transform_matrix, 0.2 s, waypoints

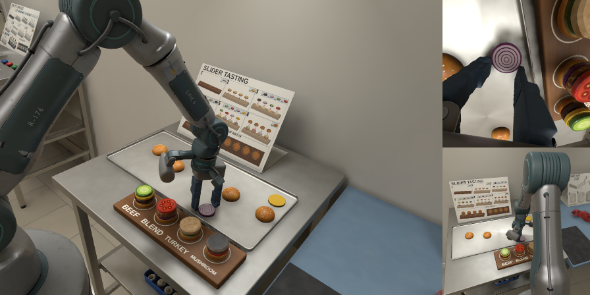R 372 -344 18, -5 10 -99, -41 91 11, 45. Base. Camera -321 -434 648, 85 4 -52, 8 -99 6
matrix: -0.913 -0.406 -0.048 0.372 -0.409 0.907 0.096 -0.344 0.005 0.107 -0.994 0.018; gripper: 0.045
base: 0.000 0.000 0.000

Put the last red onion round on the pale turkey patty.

matrix: -0.913 -0.406 -0.051 0.367 -0.409 0.907 0.100 -0.342 0.006 0.112 -0.994 0.046; gripper: 0.039
base: 0.001 0.001 -0.001
